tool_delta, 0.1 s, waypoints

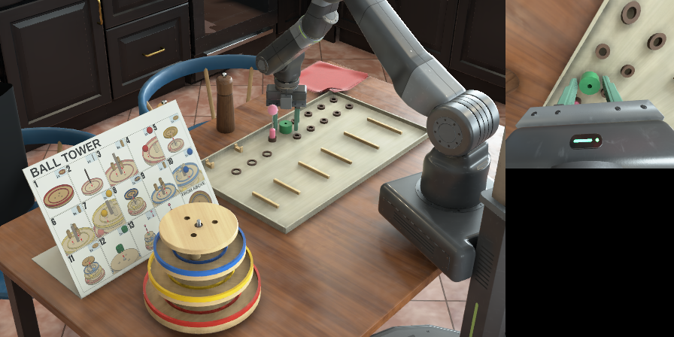R 88 1127 1948, 0 100 0, 100 0 -6, 48. Base. Camera 1152, 0 55 84, 100 1 0

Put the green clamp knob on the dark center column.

R500500500500500500460 B500500500
